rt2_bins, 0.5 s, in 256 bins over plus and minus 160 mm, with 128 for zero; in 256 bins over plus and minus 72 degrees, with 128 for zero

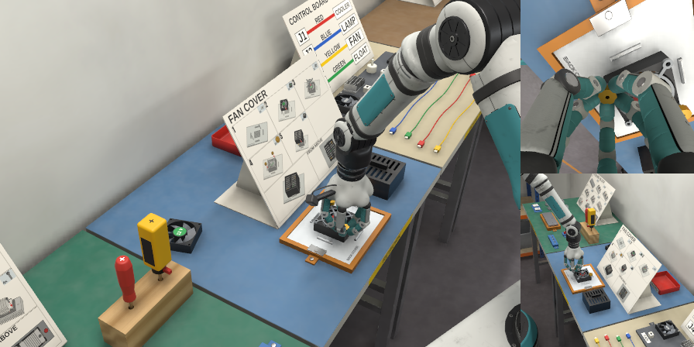R 577 -92 55, 0 0 -100, 52 -85 0, 15, tips 0 -16 146, 15 -5 146, 8 13 146, -9 13 146, -14 -5 146. Base. Camera -108 618 922, 66 -46 -59, -58 -82 -1

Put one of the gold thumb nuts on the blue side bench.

0 128 128 128 128 128 229 254 128 128 128 128 128 128 128 127 128 128 128 128 128 129 127 128 128 128
